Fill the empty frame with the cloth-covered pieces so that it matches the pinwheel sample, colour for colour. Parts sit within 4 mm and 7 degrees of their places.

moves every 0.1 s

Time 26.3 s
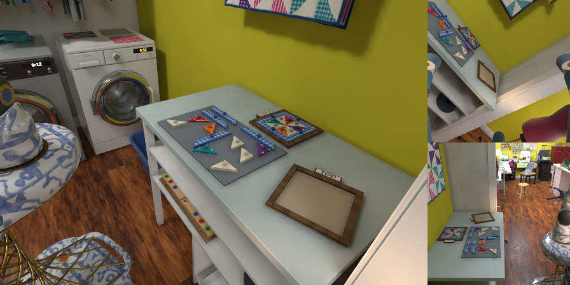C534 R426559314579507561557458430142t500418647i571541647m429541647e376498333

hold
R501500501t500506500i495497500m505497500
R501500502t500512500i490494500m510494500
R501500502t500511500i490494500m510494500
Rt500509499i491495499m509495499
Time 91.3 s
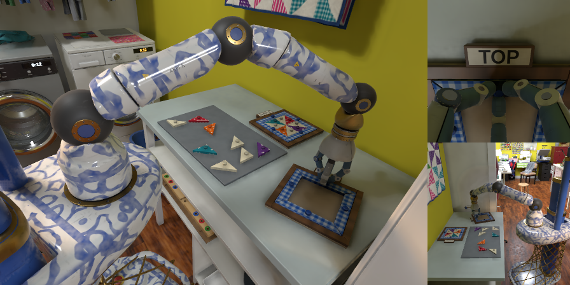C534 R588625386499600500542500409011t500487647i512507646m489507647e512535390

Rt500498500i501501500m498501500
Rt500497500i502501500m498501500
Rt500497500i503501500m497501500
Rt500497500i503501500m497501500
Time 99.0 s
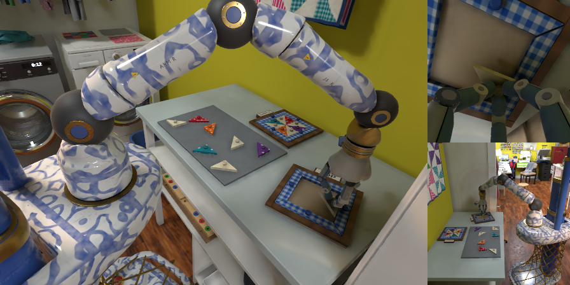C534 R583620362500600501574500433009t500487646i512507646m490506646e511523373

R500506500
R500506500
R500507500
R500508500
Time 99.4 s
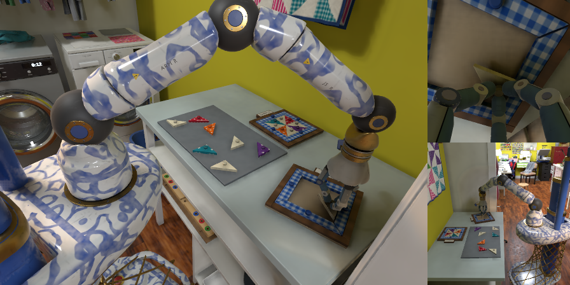C534 R583623362501600501574500433009t500487646i512507646m490506646e512524373

R500506498
R501505497
R501504497
R501503499
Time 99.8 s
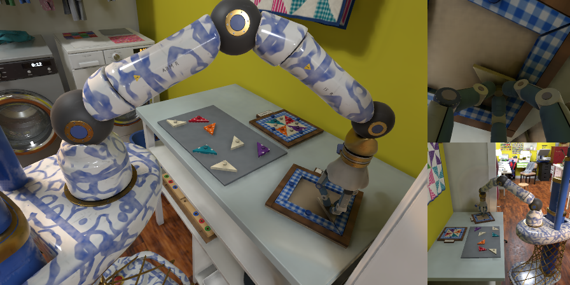C534 R584625361500600501574500433009t500487646i511507646m490506646e513525373

R500501500
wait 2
Rt500502499i497499499m503498498
Rt500499500i499500500m500499500
Ri501500500m499500500
Rt500499500i501501500m499501500
Rt500498500i502501500m498502500
Rt500497500i502502500m497502500
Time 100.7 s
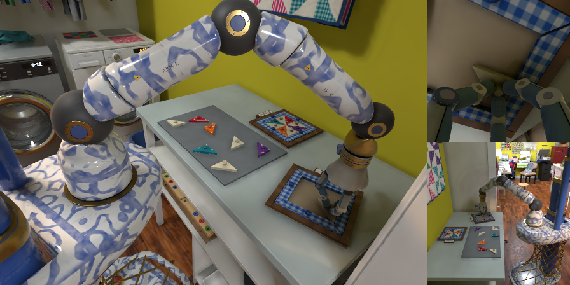C534 R584626361501600501574500433013t500485646i513508646m488506646e513525373

hold
Ri501500500
R500497500
R500491500
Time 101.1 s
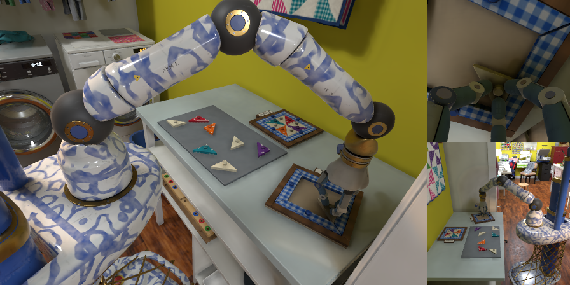C534 R584625361500600501574500433018t500482646i515508646m486508646e513525373

R499484503m498501500
R496478507500500499500i500501500
R491477516499501494500i501501500
R485478526498503487500
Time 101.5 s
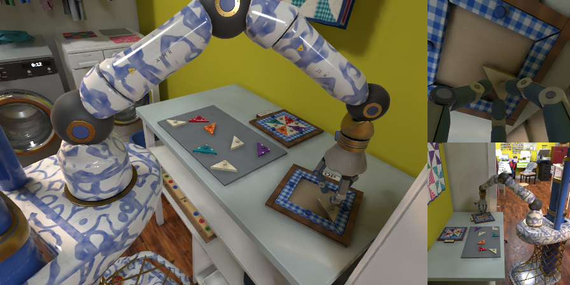C534 R581616366507600500573495432020t500482646i515509646m484509646e508518375

R478481538500505479500
R472485548502508472500
R468489554506511472500
R466493556510513478500
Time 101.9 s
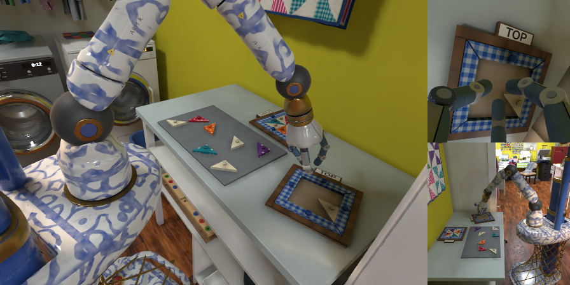C534 R570610386543590503558475422020t500482646i516509646m484509646e486500383

R468498555512513488500
R469501556513512498500
R472505554512512509500
R476508550508512520500
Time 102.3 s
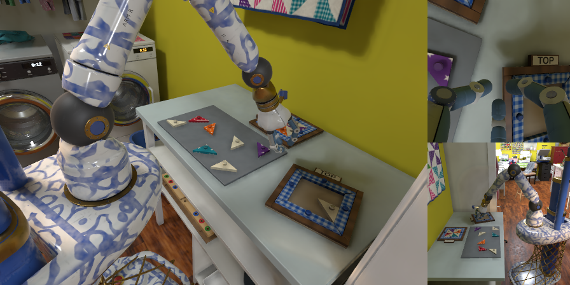C534 R557611409542590510542490410020t500482646i516509646m484509646e474497392

R481511544502511526500
R485513536497509529500
R488515526495507526500
R492515517495505519500
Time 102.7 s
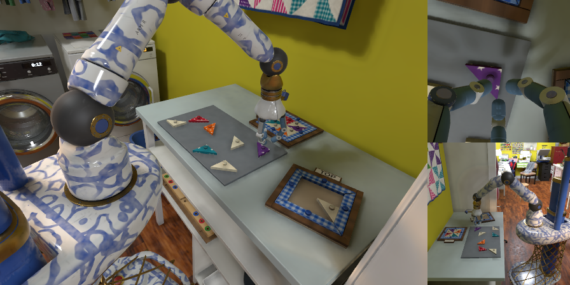C534 R550616422510599503532500405020t500482646i516509646m484509646e477509408

R495512510497502511500
R498507504
R500504500
hold
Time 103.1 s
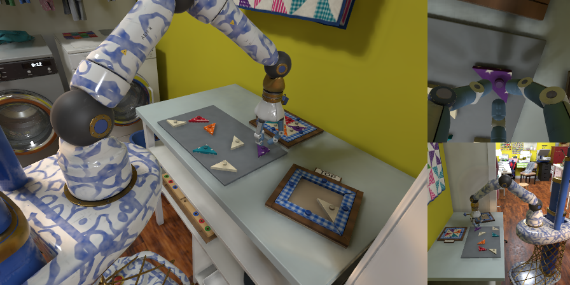C534 R548620424501600500530500405020t500482646i516509646m484509646e481514411

hold
hold
R500503499
R500507499
R500510499
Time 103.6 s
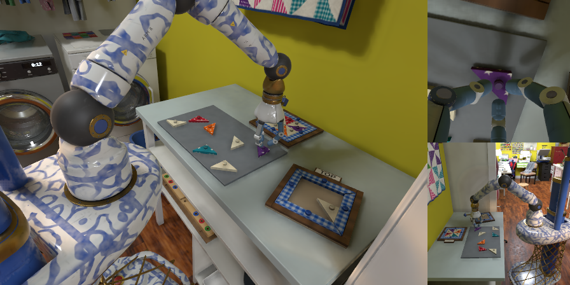C534 R548622424501600500531500405020t500482646i516509646m484509646e481515411

R500510500501500501500
R500508500
R500505499500500500500
hold
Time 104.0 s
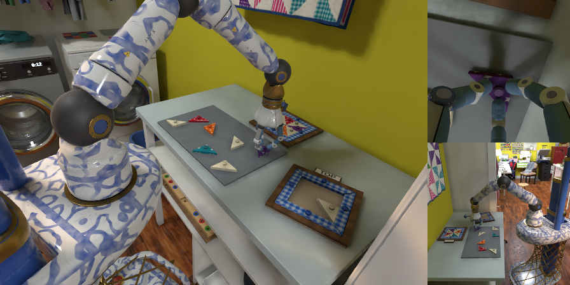C534 R548625424500600501531501405020t500482646i516509646m484509646e483516411

R500501500
R500500500
hold
Rt500502500i498499500m502499500
Rt500505500i496498500m504498500
hold
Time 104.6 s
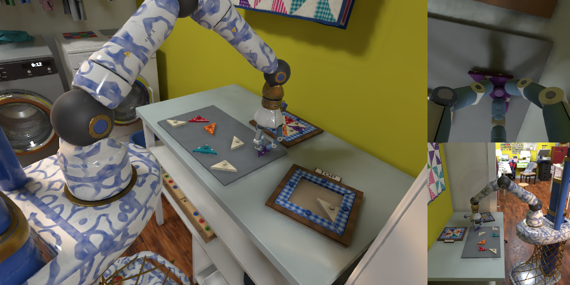C534 R548625424500600501531500405016t500484646i514508646m486508646e483516412

Rt500505500i496498500m504498500
Rt500505500i496497500m504498500
Rt500499500i500499500m504498500
Rt500503498i496498498m503498498
Rt500506496i492495495m507496495
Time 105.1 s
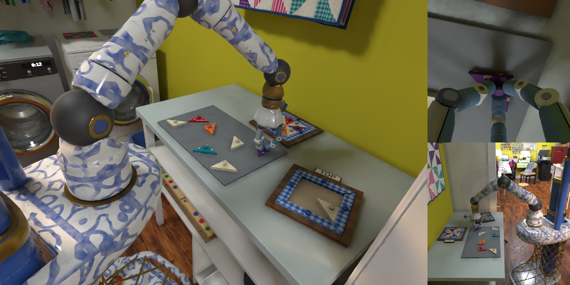C534 R548625424500600501531501405011t500487647i512507647m489506647e483516412

Rm506497496
Ri493496497
R500500500t500505498i494496497
hold
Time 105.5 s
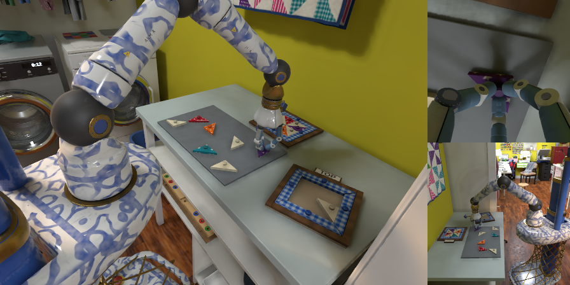C534 R548625424500600501531500405009t500488646i511507646m489506646e483516412

hold
R500494500
R500487500
R500481499
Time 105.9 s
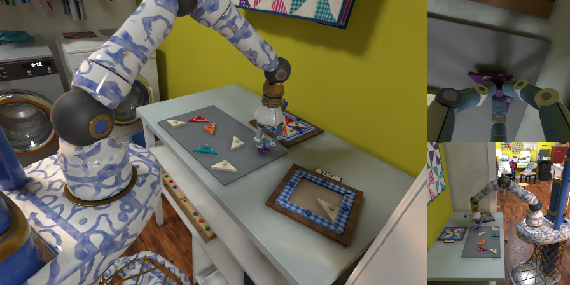C534 R548623424500600501531500405009t500488646i511507646m489506646e482515411

R501478498
R502478495501498498500
R503480492503496495500
R504484486504489490500
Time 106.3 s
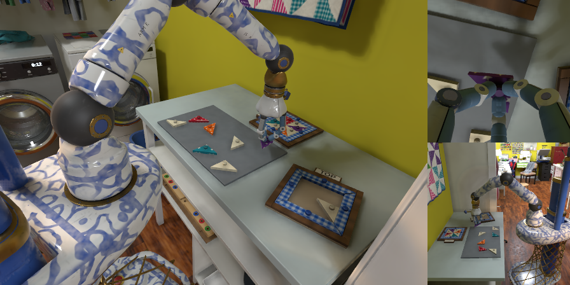C534 R549614422503600503533501406009t500488646i511507646m489506646e479509407

R505487482505482485500
R506491479504475481500
R507495478501470480500
R507498478496468480500m505496497
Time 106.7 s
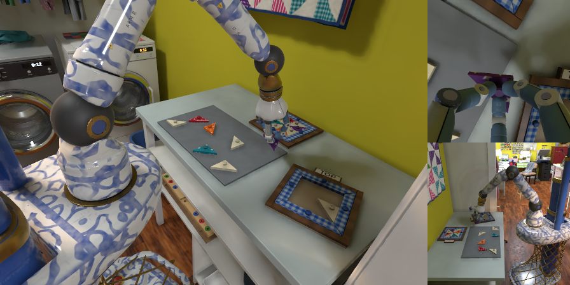C534 R552610415523597512558497419009t500488646i511507646m489506646e475499394

R507499477493468481500
R507499477490468485500
R508500478487469490500
R509500479485469493500
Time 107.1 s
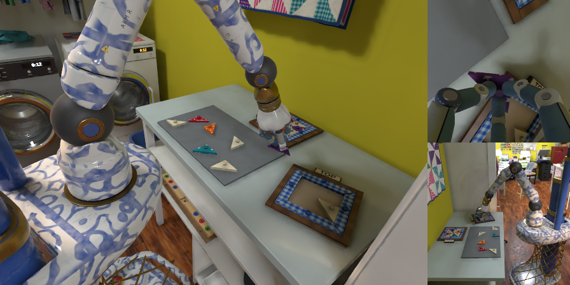C534 R556610406539590517585472455009t500488646i511507646m489506646e477494381

R509500478484469494500
R509500478484470494500
R508500478483470495500
R508500478483470496500
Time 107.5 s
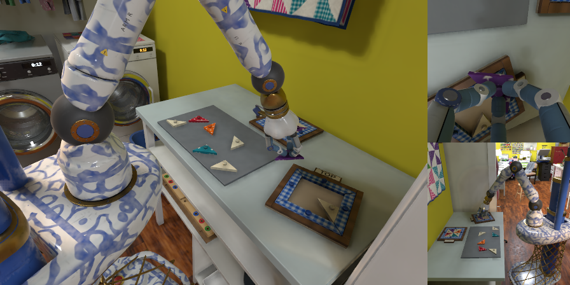C534 R560610396541590513590458511009t500488646i511507646m489506646e480494375

R508500478483470496500
R509500478484469496500
R509500478484469496500
R509500478483470496500
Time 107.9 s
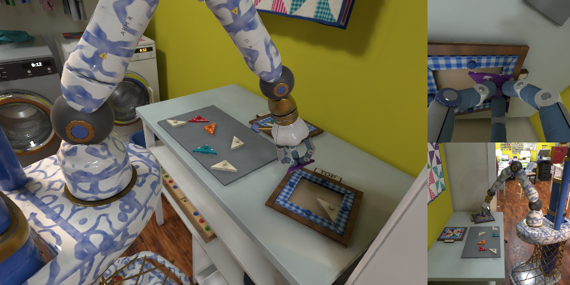C534 R564610386541590510572461558009t500488646i511507646m489506646e483495369

R508500478483470496500
R508500479483470497500
R508499478483470497500
R508499479483470498500
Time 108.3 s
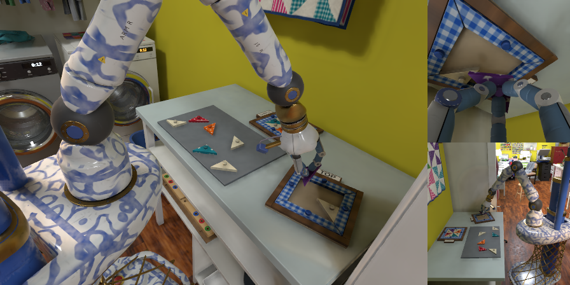C534 R568610377543590507536477590009t500488646i511507646m489506646e485495363

R509500478483469500500
R509502478484469505500
R510503478485469511500
R509505480488469515500
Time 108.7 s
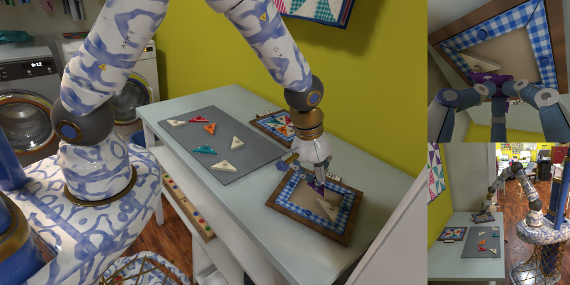C534 R571610369537593503497498600009t500488646i511507646m489506646e490499355

R509508483490471518500
R507512486494475519500
R506515489497481518500i494495496
R504515491499487513500
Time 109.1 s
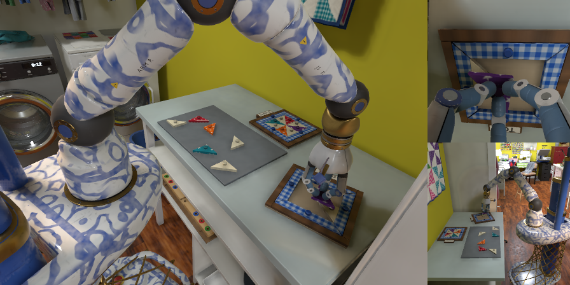C534 R574615362507600501455502589009t500488646i511507646m489506646e502510347

R503513495499493508500
R501509498499497504500
R500506499
hold
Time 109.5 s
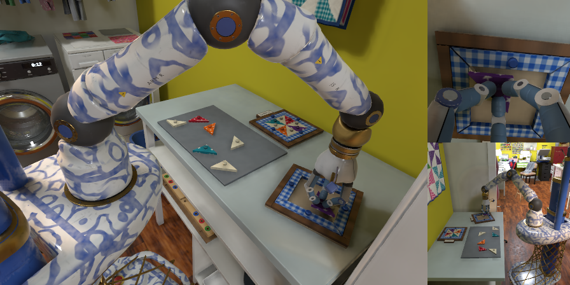C534 R575620360499600500449499586009t500488646i511506646m489506646e506516346

R500500500
hold
hold
R500502501
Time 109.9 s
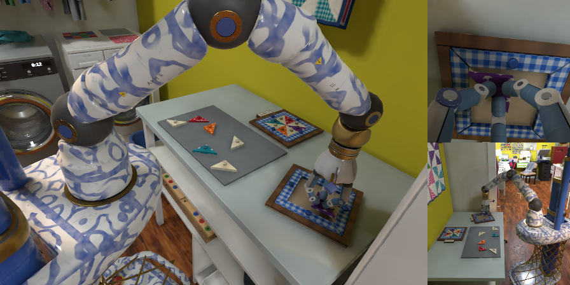C534 R575620360500600500449500586009t500488646i511506646m489506646e506516346

R500505501500499500500
R501506501
R501506500
R500506500499500500500
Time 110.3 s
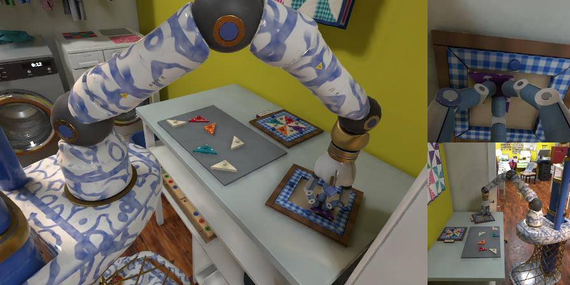C534 R575622360500600500448500586009t500488646i511506646m489506646e507517346

R499507500
R500507499
R501506497
R502504497
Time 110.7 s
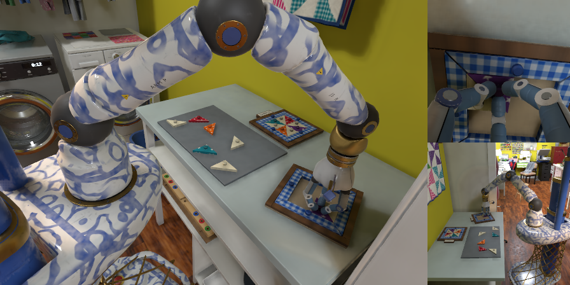C534 R575625360499600499448500586009t500488646i511506646m489506646e508518346

R501502499
R500501500
hold
hold
R499500501
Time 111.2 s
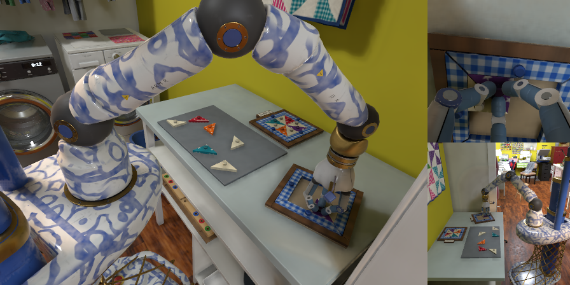C534 R575625359500600499448500586009t500488646i511506646m489506646e509519346

R498500502
Ri494495497m504496497
hold
hold
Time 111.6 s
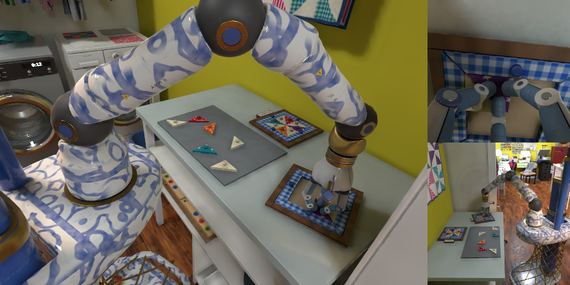C534 R575625360500600499448500586010t500487647i512507647m489506646e508519347

Rt500503499i497498499m502498499
Rt500500499i500500499m500501500
Rt500499500i501500500m499501500
Rt500498500i501501500m499501500
Rt500498500i502501500m498501500
Rt500497500i503501500m497501500
Rt500497500i503502500
Ri502501500
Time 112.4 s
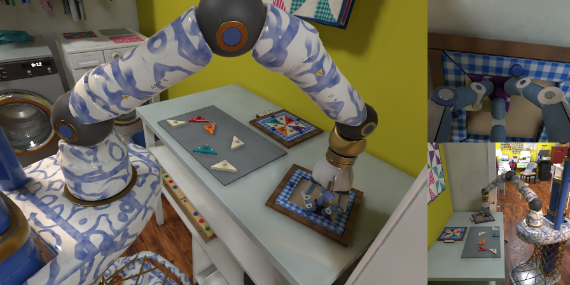C534 R575626360500600499448500586016t500484646i515508646m486507646e508519347

R500497500t500499500
R500490500
R499483502m500501500
R495479506t500499500m499501500
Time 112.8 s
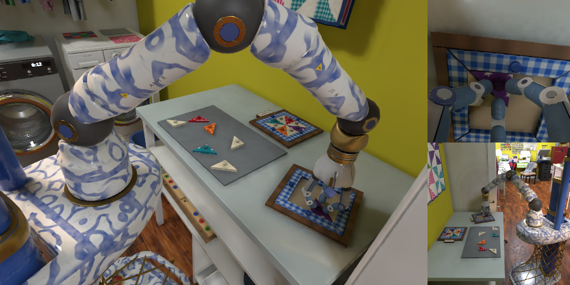C534 R575622360500600499448500586019t500483646i516509646m485508646e507517347

R489478514501499496500
R483478524503499490500
R474481533504498485500
R467485542506496481500
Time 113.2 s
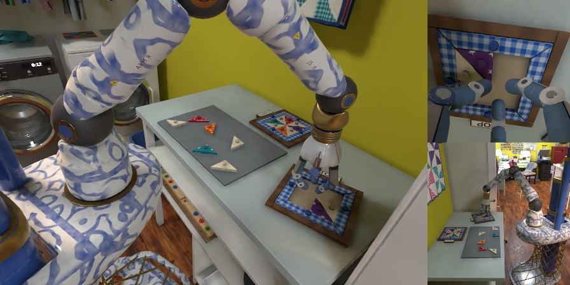C534 R568613369513599503447504585020t500482646i516509646m484509646e496504350

R462489549509495479500
R461493551511494480500
R461497551511493484500
R461499552510493489500
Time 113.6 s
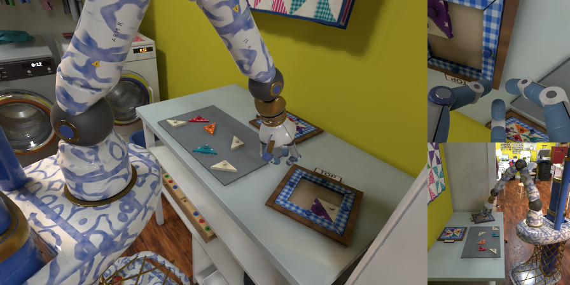C534 R552610391539590519442508581020t500482646i516509646m484509646e479492357

R462500552508493495500
R462501553507492500500
R462501553506492503500
R463500552505493504500
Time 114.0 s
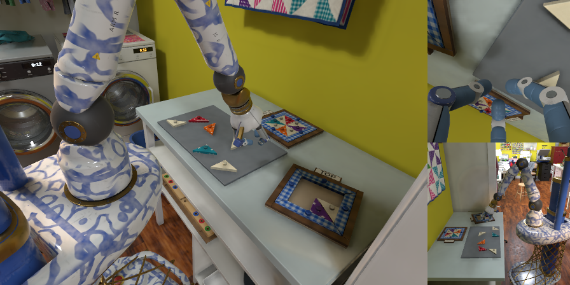C534 R536609412539586532434502575020t500482646i516509646m484509646e473489364

R463501553504492505500
R463501553504492505500
R463501552504492505500
R463500553503492505500
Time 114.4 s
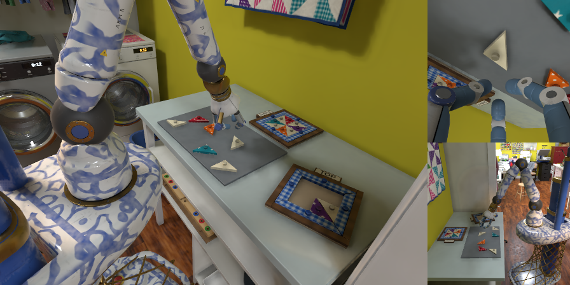C534 R521609432531587539427495569020t500482646i516509646m484509646e471489372

R463501553499493507500
R464502553493493510500
R465505551487493511500e499512539
R469508547483493511500
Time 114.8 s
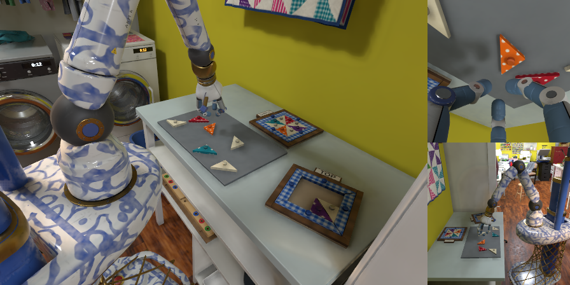C534 R503611456515593534421490561020t500482646i516509646m484509646e470493386

R473510541480494510500
R479514533479496508500
R484515524482497506500
R488515517487499504500
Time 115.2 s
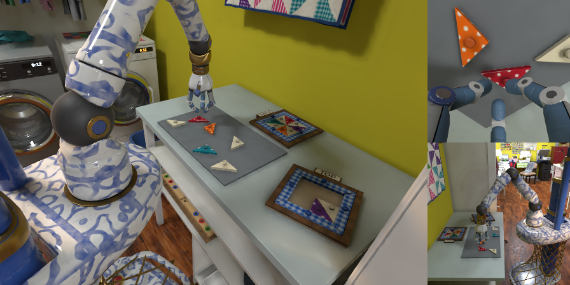C534 R493616470502600506418498557020t500482646i516509646m484509646e472504405

R494511509493500502500
R498508504
hold
R500501500
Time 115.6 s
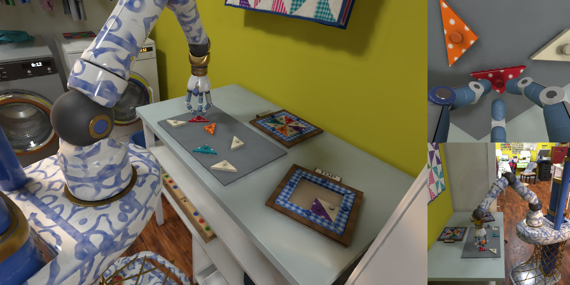C534 R491620472500600500418500557020t500482646i516509646m484509646e473508410

hold
hold
hold
R500503499500499500500
R499507499
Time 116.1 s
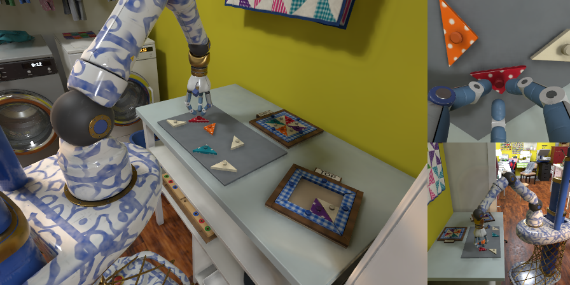C534 R491620472500600500418500557020t500482646i516509646m484509646e473508410

R499509500
R500509500
R500508500
R500505499
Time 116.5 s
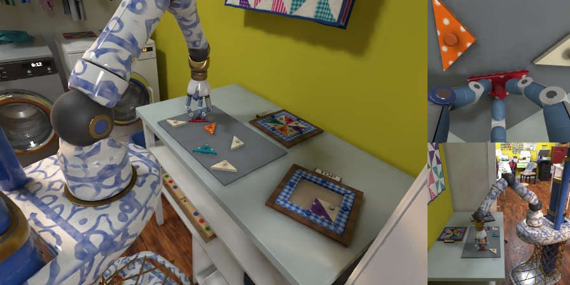C534 R491624472500600500417500556020t500482646i516509646m484509646e474510412

R500502500
R500501500
hold
hold
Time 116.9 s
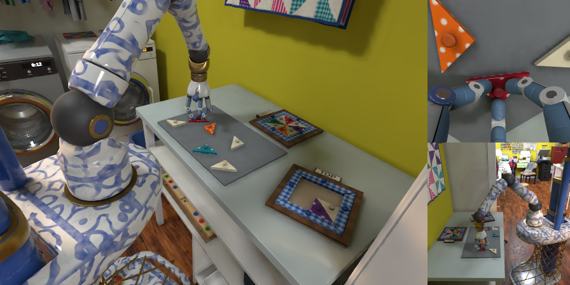C534 R491625472500600500417500556020t500482646i516509646m484509646e474511412

Rt500502500i498499500m502500500
Rt500504500i496498500m504498500
Rt500504500
Rt500504500i496498500m504498500
Rt500504500i496498500m504498500
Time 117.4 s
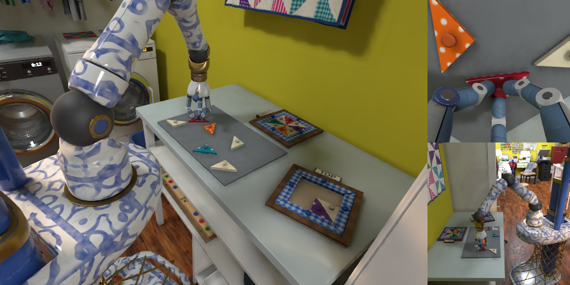C534 R491625472500600500417500556013t500486646i513507646m487507646e474510412

Rt500502500i496498500m502499500
Rt500502499i497498498m503498498
Rt500505497i493496496m507496496
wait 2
R500493500
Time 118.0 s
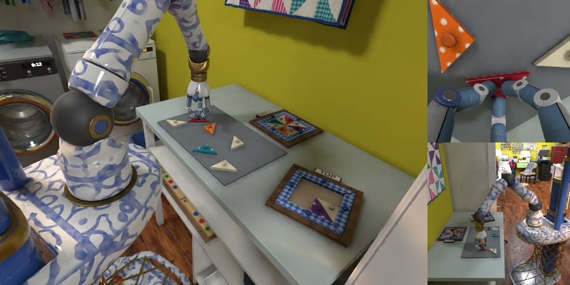C534 R491625472500600500417500556009t500487646i511506646m489506646e474511412

R500487500
R501481499
R503479497501500500500
R507478491503501499500
